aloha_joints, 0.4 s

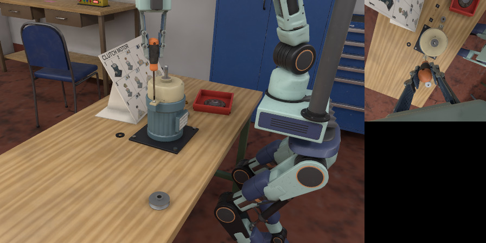R joints -46 18 -13 82 3 81 82, 424 292 346, 0 -1 -100, -75 -66 1, 30. Torso joints 264. Base. Camera -41 1136 606, 35 -82 -46, -91 -41 4
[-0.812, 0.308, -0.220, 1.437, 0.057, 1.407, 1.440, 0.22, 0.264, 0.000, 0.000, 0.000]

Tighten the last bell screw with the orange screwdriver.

[-0.766, 0.301, -0.192, 1.195, 0.049, 1.648, 1.241, 0.17, 0.264, 0.000, 0.000, 0.000]
